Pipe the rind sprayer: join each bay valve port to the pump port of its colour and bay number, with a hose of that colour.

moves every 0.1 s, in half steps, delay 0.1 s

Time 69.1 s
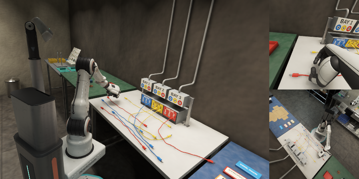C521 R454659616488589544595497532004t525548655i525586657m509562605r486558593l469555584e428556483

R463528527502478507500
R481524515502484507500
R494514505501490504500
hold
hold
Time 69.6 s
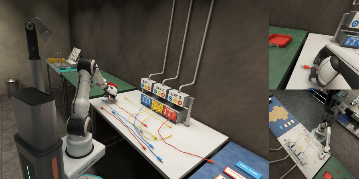C521 R447664621479589542590500544004t525548655i525586657m509562605r486558593l469555584e429558486

hold
hold
R502498499
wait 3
R496512505
R492526512
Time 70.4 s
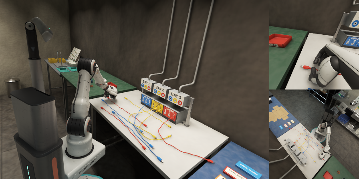C521 R448664621479588542590500544004t525548655i525586657m509562605r486558593l469555584e429558487

R493530510
R496526505t500502500i501497500
R498520501t500505500i501494500
R500514500
R501508498t499503500i500495500
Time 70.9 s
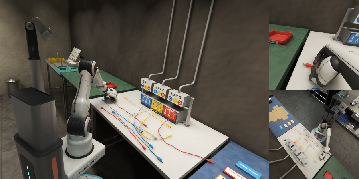C521 R446672624479588542590501544000t525552655i526581657m509562605r486558593l469555584e428561492

Rt499502500i500495500
Rt499502500i500495500
Rt499503500i500495500
Rt499498500i500499500
R501506496500500500500t500503498i501496498m500500499r500500499l501500499
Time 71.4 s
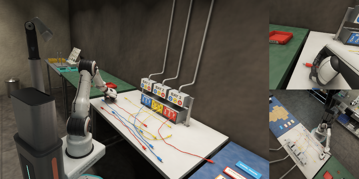C521 R446672624479588542590500544000t525553655i526576657m509562605r486558593l469555584e428561492

R501496496m500500496r500500497l501501498
R499482498t499504499r500500496l501501497
R498464501m500500496l500501497
R494452505m500500496r500501497l500500497
R491452510m500500496r500501496l500501497
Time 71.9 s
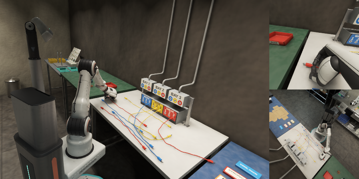C521 R446667624479588542590500544000t525554654i527576656m509562600r486558589l470557581e428559490

R488458511m500500496l500501497
R493474508m500501497r500501497
Rl501500498
R501498498m500500499
hold
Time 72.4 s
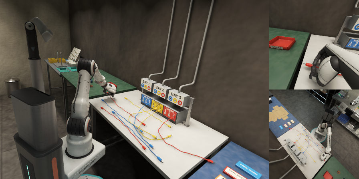C521 R444661626479588542590500544000t525554654i527576656m510563595r486559585l470557576e428559489

Rm500500499r499500499
hold
R501484498m500500501r500500501l500500501
R499460498502502499500m499500502r500500502l500500502
R495430496504502499500m499499503r500500502l501499502
R492412493505504497500r500500502l501499502
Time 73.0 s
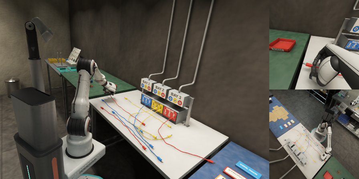C521 R443653626480588544590499543000t525554654i527576657m509562597r486559586l469557578e427557485

R486398492505504497500m500500502
R479394492505504497500
R478392491505506497500r500499501
R478390489507506498500m500500501l500500501
R479392488507504498500m500500502
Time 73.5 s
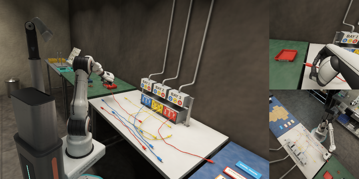C521 R438624625485585550592494538000t525554654i527576657m509562598r486558588l470556579e425553475

R481392486507506498500r500500501
R483390487507506498500l501500501
R488390484507506498500
R494390484507506498500m500500501
R499390483509508498500
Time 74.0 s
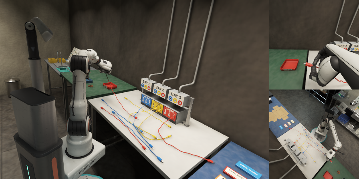C521 R435595621490582556594490532000t525554654i527576657m509562600r486558589l470556581e424551468

R505390483509508496500
R512392481509508496500
R518394480509508496500r500500501
R523394479511508497500
R527396479511508497500
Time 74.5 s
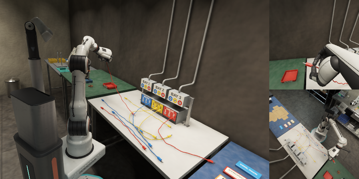C521 R438565616497577564596485523000t525554654i527576657m509562600r486558590l470556581e424551465

R531398478512510495500t500504498i500496498
R536398477512510495500t500505498r499500499
R536398475512510495500t500504499
R537400473512510495500
R534402475512510495500
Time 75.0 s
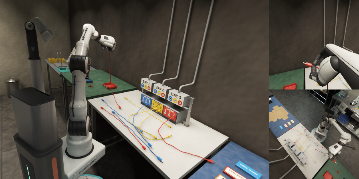C521 R448537610506570571597479513000t525554655i526576657m509562600r486558589l470556581e425551466

R530410475512510495500
R525424478511510497500
R524458476507510498500r500500501
R528510469502514501500
R536550463499520504500
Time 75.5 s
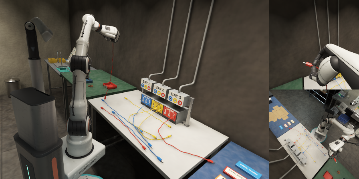C521 R455523604514565575597477501000t525554655i526576657m509562600r486558590l470556581e425551467

R546568455496522505500
R554572449494522507500
R559572448494522507500
R561570449494522507500
R561570447492522506500
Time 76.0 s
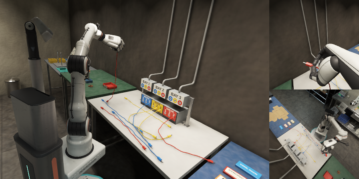C521 R470543591525568569597482483000t525554655i526576657m509562600r486558590l470556581e427549455

R563570448492522506500
R561568449494522507500
R561570449494520507500
R561570449494520505500
R561570449494520505500
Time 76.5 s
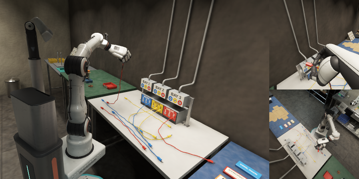C521 R487563577533572561593487466000t525554655i526576657m509562600r486558590l470556581e427549446

R561572449493518504500
R561572449493518504500
R558574450494520505500
R558574450494518505500
R558572452494516505500
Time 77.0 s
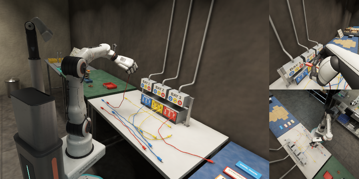C521 R504583563538576552587489452000t525554655i526576657m509562600r486558590l470556581e426549443

R558572452496518505500
R558572452496518505500
R560576453494516505500
R559574455495516503500
R561574455495516503500
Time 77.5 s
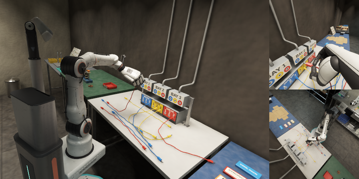C521 R520604550542580543579491440000t525554655i526576657m509562600r486558590l470556581e426549444

R562572458495514503500
R566574459497514503500
R566574461497514503500
R566574465497514503500
R567574470497514503500
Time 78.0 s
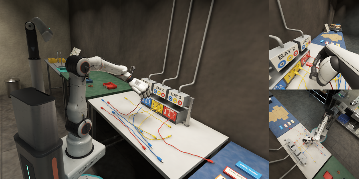C521 R538624539544583536571492430000t525554655i526576657m509562600r486558590l470556581e430549453

R568574474495514503500
R569574478495514503500
R570578483498512501500
R567578490498512501500
R561576497498512501500
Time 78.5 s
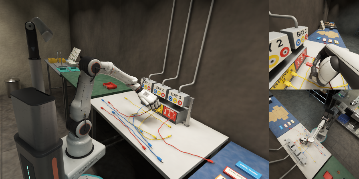C521 R557646533544585528563493423000t525554655i526576657m509562600r486558590l470556581e444553467

R552570507498510501500
R535552508498506499500
R515522504
hold
hold
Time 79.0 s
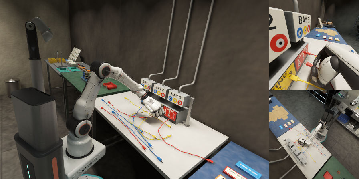C521 R565657534545586524559492420000t525554655i526576657m509562600r486558590l470556581e452557476

R498498501500500500500
R500500500r500500499
R505512504500502500500m500500499l500500499
R514526508500504500500
R512522508r500500499
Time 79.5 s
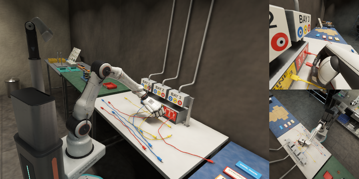C521 R566660535545586524558492419000t525554655i526576657m509562600r486558589l469556580e455559478

hold
R499498498
hold
hold
Rm500500499
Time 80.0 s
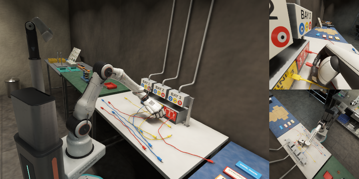C521 R567662536545586523557492419000t525554655i526576657m509562599r486558588l469556580e456560479

hold
R496498499
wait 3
R501498504
R501500511
R502500509
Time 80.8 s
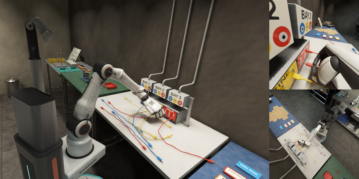C521 R567662537545586524557492419000t525554655i526576657m509562599r486558588l469556580e456560480

R503498505
R505498504
R507498504
hold
hold
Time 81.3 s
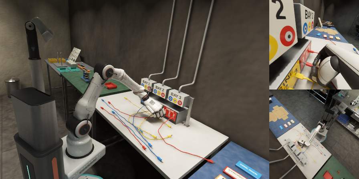C521 R569662538545586523558492419000t525554655i526576657m509562599r486558588l469556580e457561481

hold
R502496499
R504494499
R508494502
R509496505
R514496510
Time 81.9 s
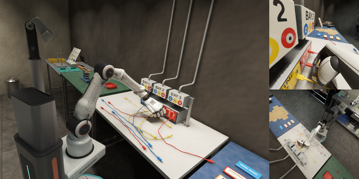C521 R570661539545586523557492418000t524554655i526576656m509562599r486558588l469556580e457561481

R517496513m500500501
R518496516
R522496519t502504498
R520496518t502505498i501495498
hold
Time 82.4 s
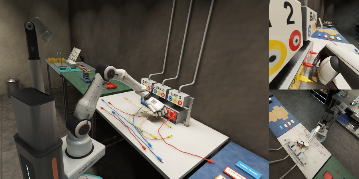C521 R572661540545586523557492418000t523554654i527576655m509562600r486558588l469556580e459563483

R515496513500498500500t502506498i501494498
Rt502507497i501493498m500500499
hold
R513496512i501493497r500501499l501500499
R508496509t502504498i501497499m499500501r500500501l501500501
R503496505t502499499i500504500m499500503r500500503l501500502
R501496502t501494500i499509501l501499504
